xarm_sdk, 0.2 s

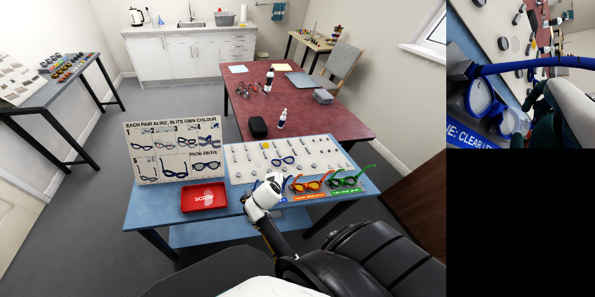R 318 -404 42, -18 -54 -82, 93 -38 5, 20, tips 16 22 107, 17 70 108, 7 45 64, -10 42 57, -22 41 52. Base. Head -23 47. Camera 63 -35 714, 63 -26 -73, -39 -92 0
arm.set_servo_cartesian([317.5, -403.7, 42.2, 176.7, 34.4, 66.0])
arm.set_gripper_position(178)
arm.move_thumb(16.3, 22.4, 106.8)
arm.move_index(17.1, 69.9, 108.1)
arm.move_middle(6.6, 45.0, 64.0)
arm.move_ring(-10.2, 42.4, 57.3)
arm.move_little(-21.7, 41.2, 52.2)
base.move(0.0, 0.0, 0.0)
head.move(-22.9, 47.1)

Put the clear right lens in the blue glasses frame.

arm.set_servo_cartesian([316.9, -405.1, 36.4, 177.0, 34.4, 66.9])
arm.set_gripper_position(46)
arm.move_thumb(15.3, 24.3, 105.6)
arm.move_index(17.9, 64.7, 105.6)
arm.move_middle(6.6, 45.0, 63.9)
arm.move_ring(-10.5, 41.8, 57.9)
arm.move_little(-21.1, 40.4, 52.9)
base.move(0.0, 0.1, 0.0)
